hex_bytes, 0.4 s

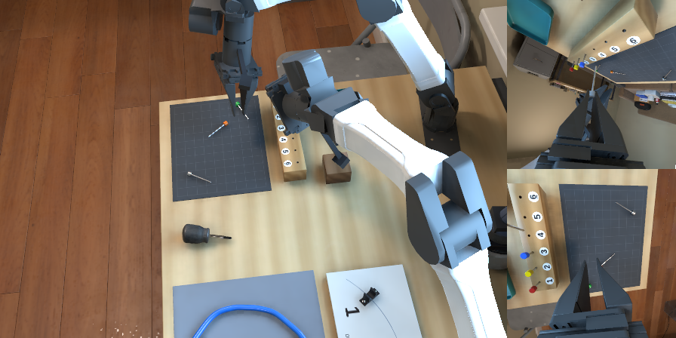R -80 962 841, -13 95 -29, -95 -20 -24, 18. L 18 927 784, -38 62 69, -82 11 -56, 9. Camera 1045, -4 81 58, 100 5 0

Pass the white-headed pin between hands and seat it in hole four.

7167FB86C8B75246D1C3887D71B84B7D6978992EFC
